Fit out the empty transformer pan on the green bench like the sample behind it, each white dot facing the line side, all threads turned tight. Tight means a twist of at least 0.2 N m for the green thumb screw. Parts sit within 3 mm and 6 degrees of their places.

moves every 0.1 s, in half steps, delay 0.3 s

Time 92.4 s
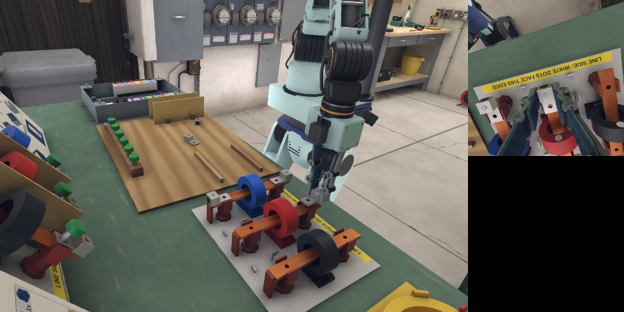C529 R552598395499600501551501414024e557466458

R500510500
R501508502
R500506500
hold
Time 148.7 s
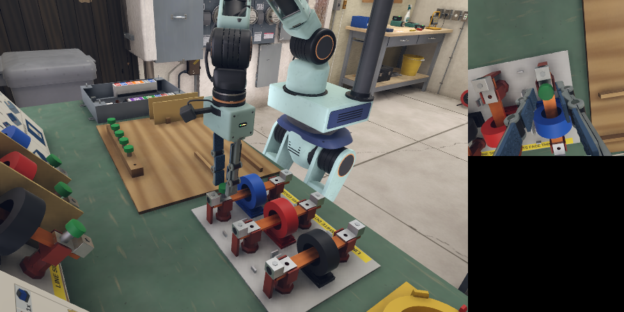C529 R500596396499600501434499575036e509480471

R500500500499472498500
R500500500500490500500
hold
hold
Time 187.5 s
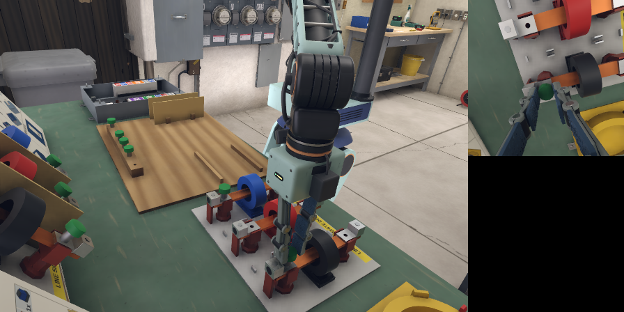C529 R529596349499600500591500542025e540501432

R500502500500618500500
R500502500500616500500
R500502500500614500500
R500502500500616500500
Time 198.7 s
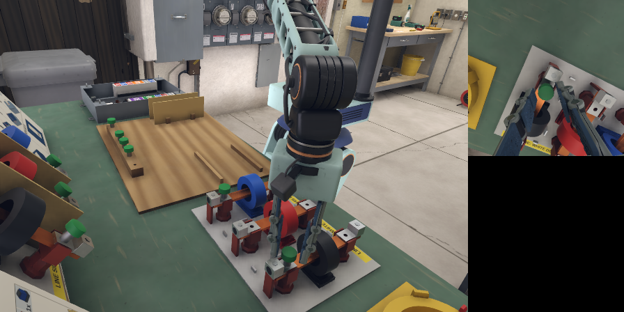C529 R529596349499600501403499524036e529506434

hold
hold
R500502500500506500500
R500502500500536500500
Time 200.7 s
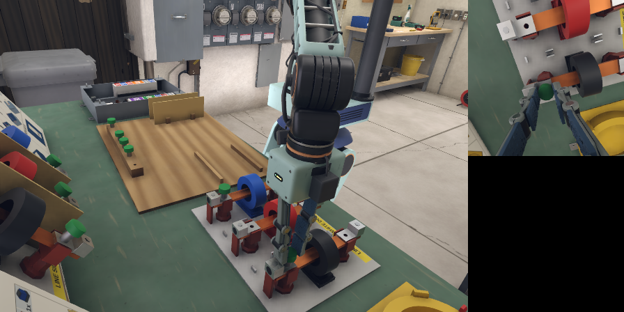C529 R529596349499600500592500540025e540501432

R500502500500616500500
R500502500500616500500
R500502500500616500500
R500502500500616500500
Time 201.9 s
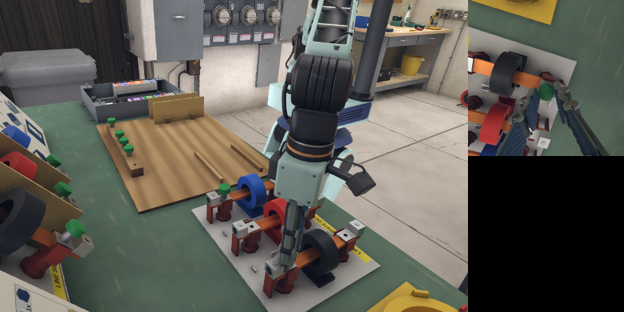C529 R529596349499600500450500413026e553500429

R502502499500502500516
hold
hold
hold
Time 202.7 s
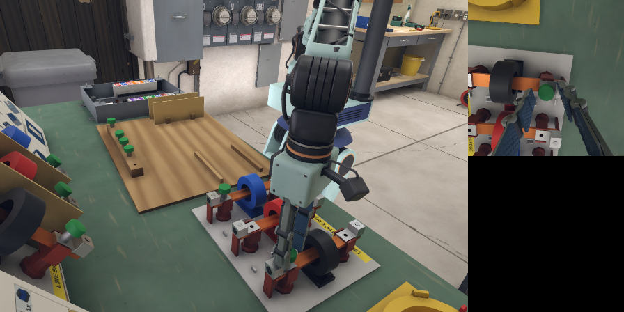C529 R529596349499600500438500421041e554500429

R467440533500476500500
R445462559500458500500e468442542
R428492580500444500500e456442550
R415508590500438500500e451446553
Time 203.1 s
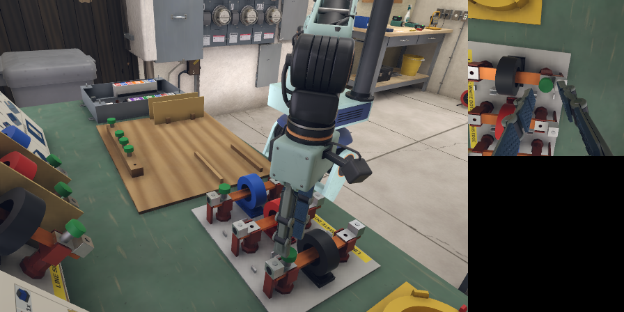C529 R527588350499600500441499419041e554496432

R412510592500436500500
R414512591500434500500
R414514591501434502500
R412512592501436502500
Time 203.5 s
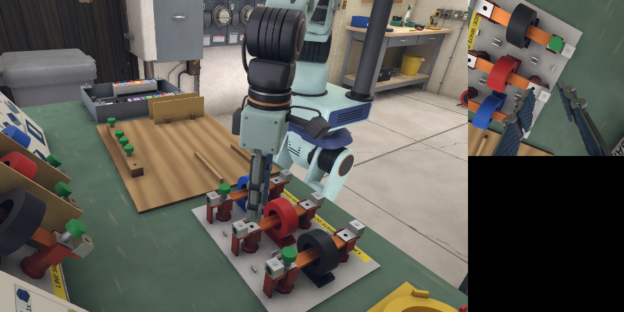C529 R512584366499600499475499403041e545483442

R412512592502434499500
R412512592502434499500
R412512592500434500500
R413512594501434502500
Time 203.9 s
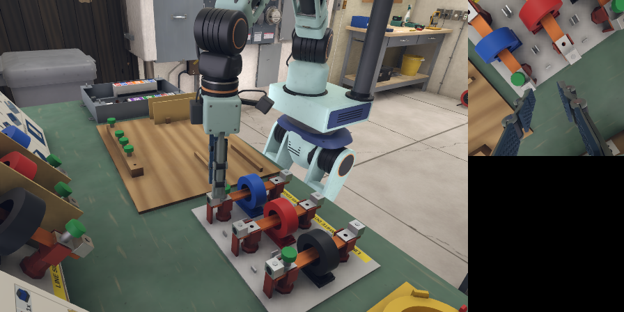C529 R493587386499600499523499403041e534476453

R411512595501434502500
R412512592500434500500
R412512592500434500500
R412514592501434502500
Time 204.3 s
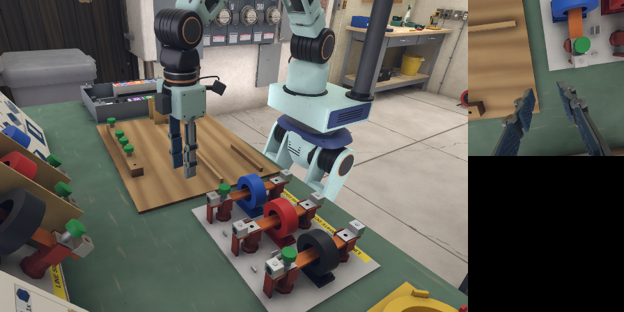C529 R474590406500600500567500425041e522474464

R414514591501436502500
R414512591501436502500
R417510586501438502500
R429508574501446502500
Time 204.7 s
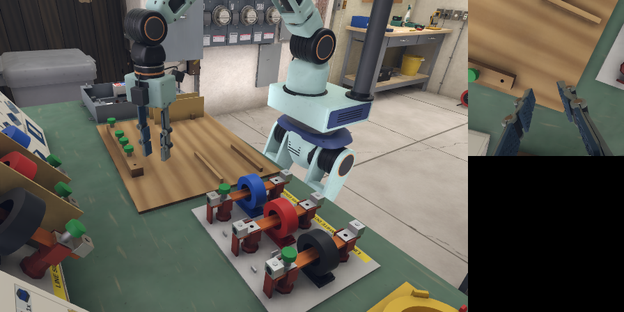C529 R455593425501600500594499465041e511476475

R447508558500460500500
R464506537501474502500
R479504523501484502500
R490500511501490502500
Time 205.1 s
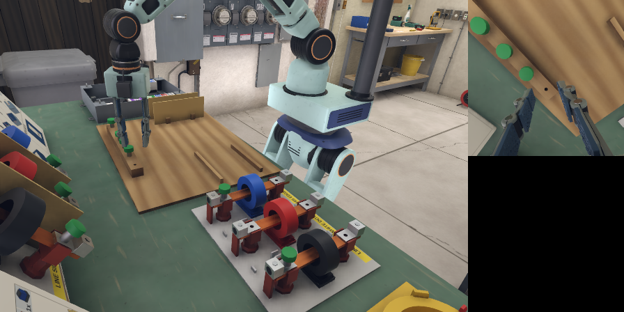C529 R438595444501600500600499509041e501481486

R493500507
R497500502500498500500
hold
hold
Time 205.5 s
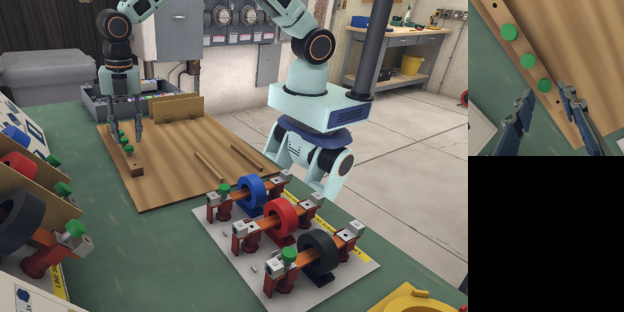C529 R432596450500600501597500524041e498483490

R500516500
R500530500
R500534500
R499526498
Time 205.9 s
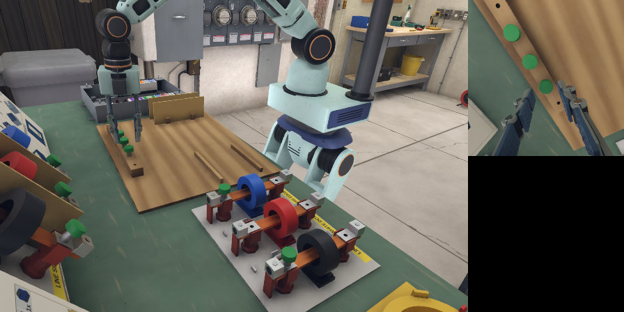C529 R432596450500600501597500525041e497483490

R502518499
R500510500
hold
hold
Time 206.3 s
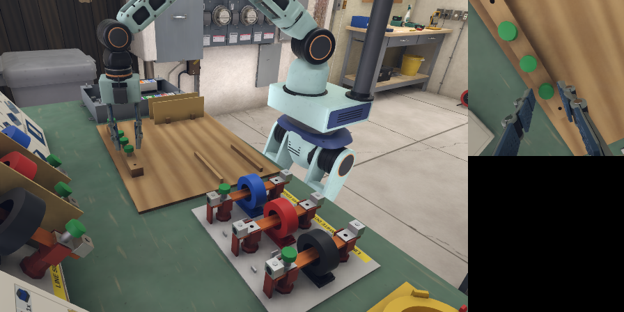C529 R432602450500600501597499525041e495486489

R500500500500500500460
R500500500500500500460
R500500500500500500460
R499500498500500500464
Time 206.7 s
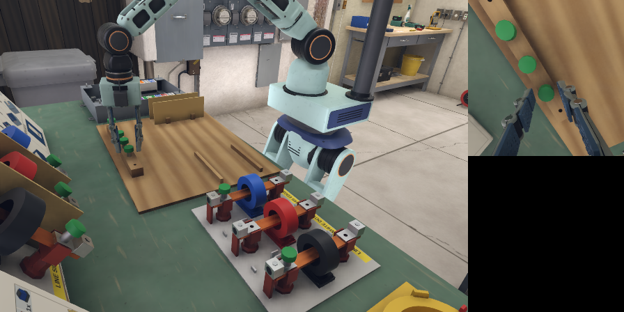C529 R432603450500600501597500525041e495486489

hold
hold
hold
hold
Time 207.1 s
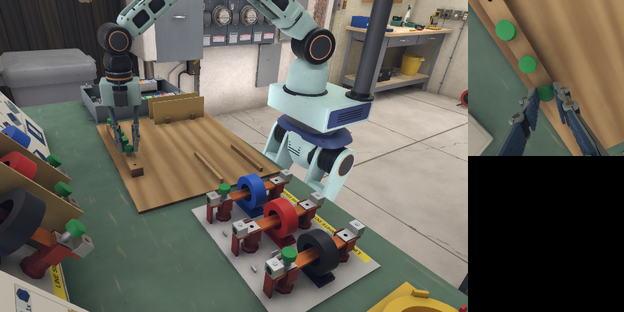C529 R432603450500600501597499525025e495486489

R503484501
R502466499
R503448498500496500500
R511444491500490500500
R529456472500472500500
R551474453500450500500
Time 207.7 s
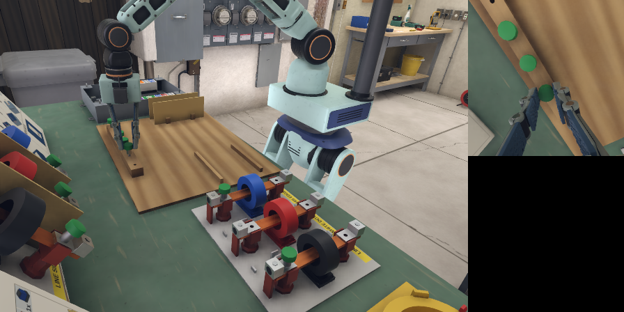C529 R432600450500600501597500525025e496485489

R566484436500434500500
R573482429500428500500
R577482427500426500500
R577482427499424498500
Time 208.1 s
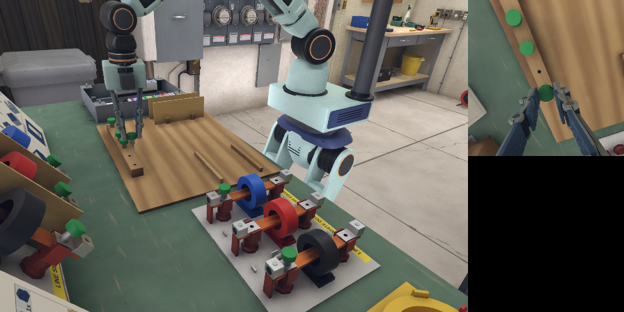C529 R438591444500600501589500545025e501479490

R577482427499424498500
R577482427499424498500
R577480427500424500500
R576482430500424500500
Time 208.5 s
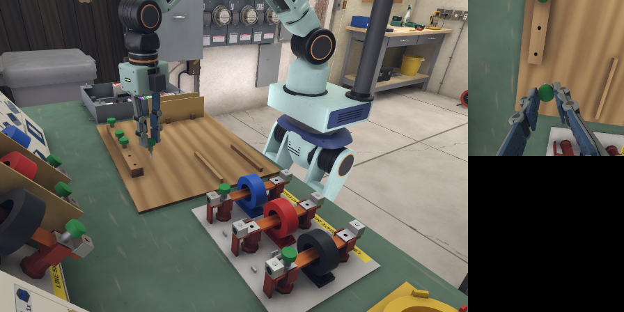C529 R454587429499600500553500585025e506475487

R576482430500424500500
R575482428499426498500
R577482427499426498500
R575482428500424500500
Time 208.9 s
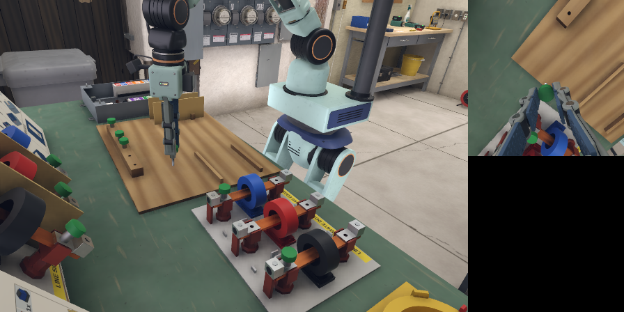C529 R471583413499600500497500600025e509474483

R575482428500424500500
R575482428499426498500
R575482428499426498500
R575484428500426500500
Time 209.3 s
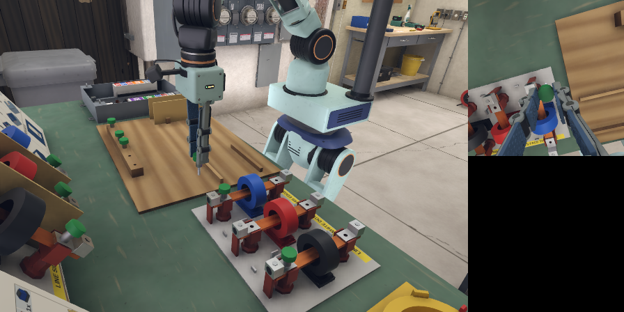C529 R487579398500600501444499583025e510476476

R573500432500430500500
R562522441500438500500
R542548459497456499500
R524564475497474499500
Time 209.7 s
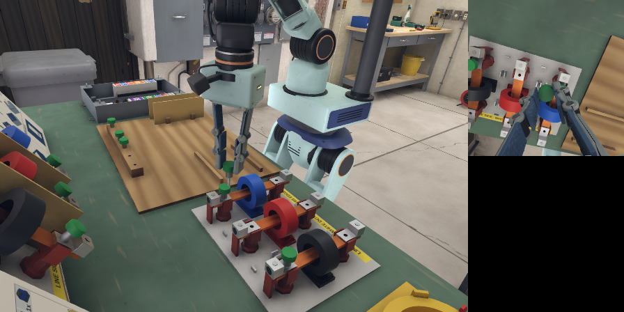C529 R504575382500600501408500540025e512481466

R510556489
R503538498500498500500
R501522502
R498510501
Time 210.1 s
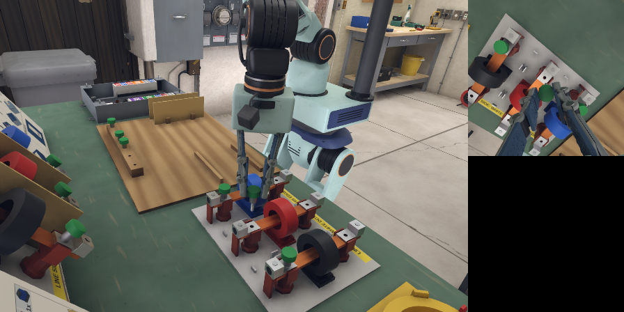C529 R514584373500600501400500506025e512489457

hold
R500500500
R500500500
hold
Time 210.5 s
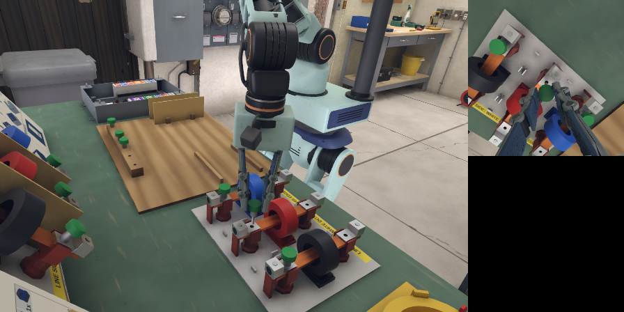C529 R515590372500600501400500505025e512491455

hold
R500504500
R500508500
R500512500
R500512500
R500508500
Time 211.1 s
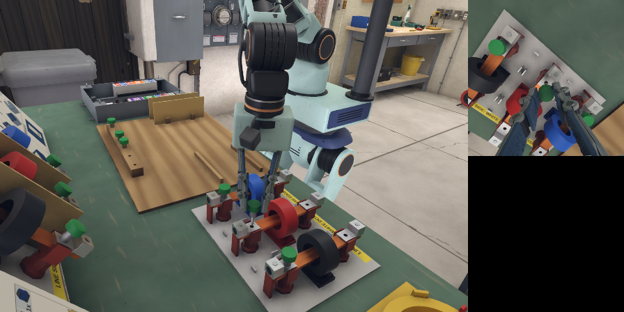C529 R514590372500600501400500505025e512491455

R500506500
hold
hold
hold
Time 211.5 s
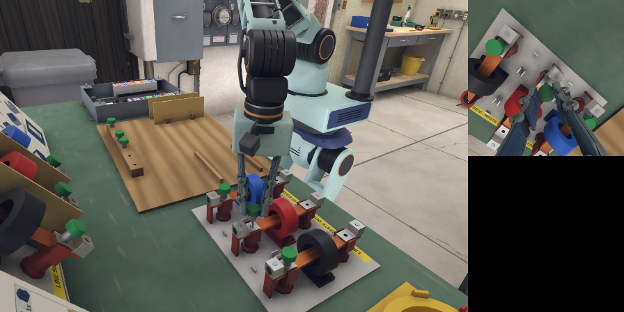C529 R514592372500600501400500505025e511492454

R501506502
R501514502
R498518501
R500514500500504500500
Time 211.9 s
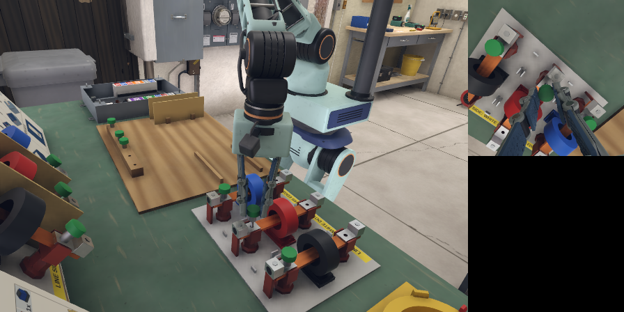C529 R514593372500600501400500505025e511492454

R500508500500536500500
R500502500500570500500
R500502500500596500500
R500502500500610500500
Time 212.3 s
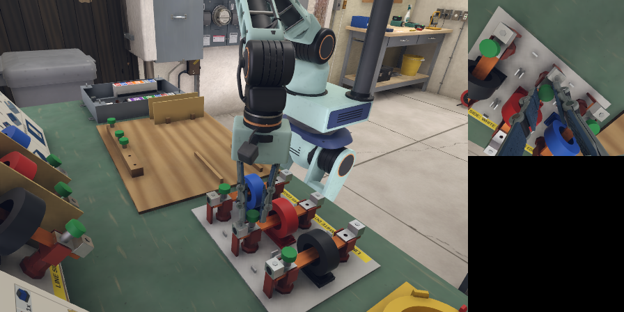C529 R514596372500600501400500509025e511494454

R500502500500616500500
R500502500500618500500
R500502500501616502500
R500502500501616502500
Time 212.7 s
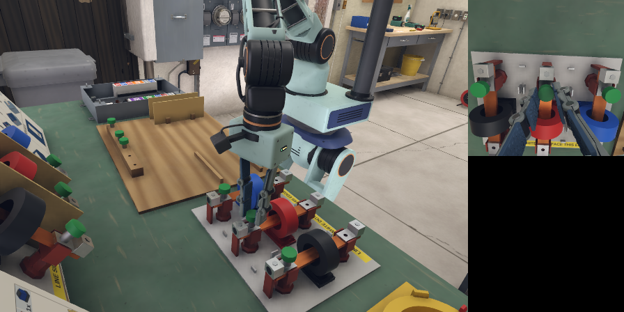C529 R514596372500600501432500574025e515490452

R500502500500616500500
R500502500500616500500
R500502500500616500500
R500502500501616502500
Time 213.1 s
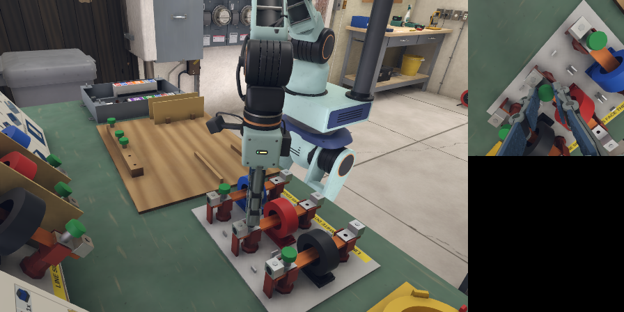C529 R514596372500600500513500599025e522487451

R500502500501616502500
R500502500500616500500
R500502500500616500500
R500502500500616500500
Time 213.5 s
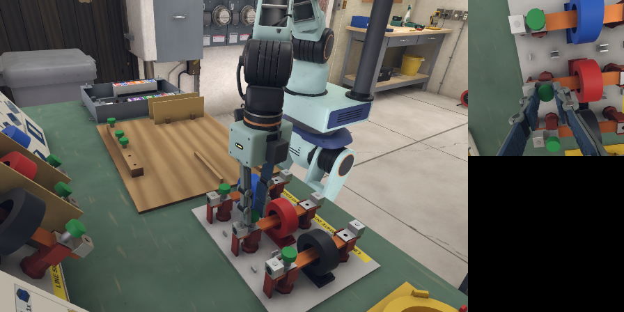C529 R514596373499600500584500554025e529484449

R500502500500616500500
R500502500500616500500
R500502500500616500500
R500502500500618500500
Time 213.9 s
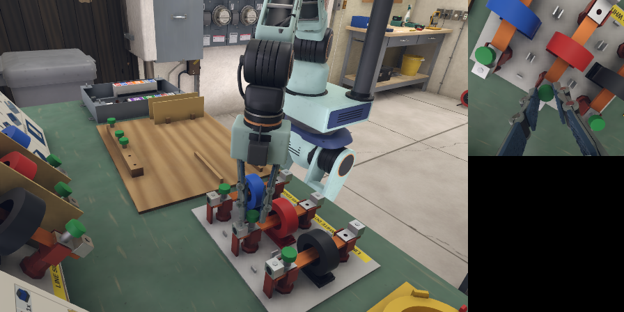C529 R514596373499600500596501471025e536482446

R500502500500616500500
R500502500500616500500
R500502500500616500500
R500502500500618500500
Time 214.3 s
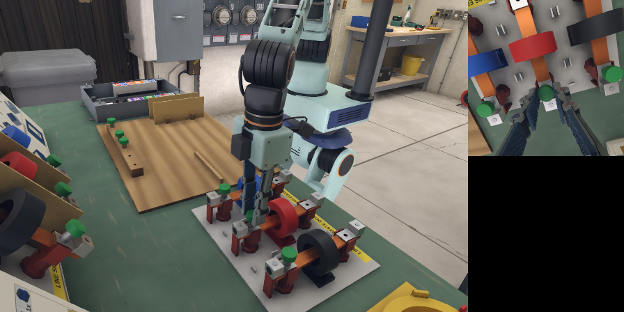C529 R514596372499600500540501408025e542482444

R500502500500616500500
R500502500500616500500
R500502500500616500500
R500502500500618500500
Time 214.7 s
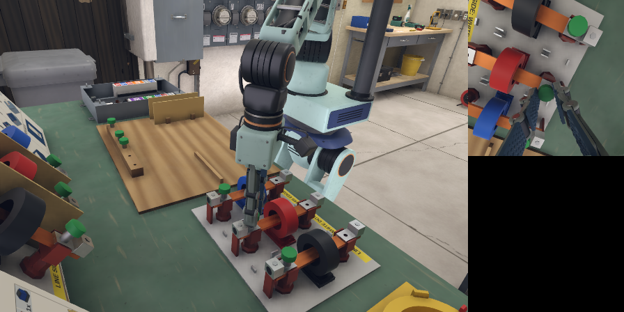C529 R514596372500600500455500411025e549483441

R500502500501616502500
R500502500501610502500
R500502500500588500500
R500502500500558500500
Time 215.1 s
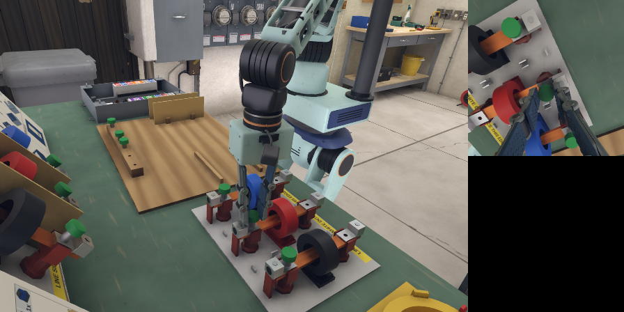C529 R514596372500600500403500476025e555485439

R500502500500530500500
hold
hold
R500502500500498500510
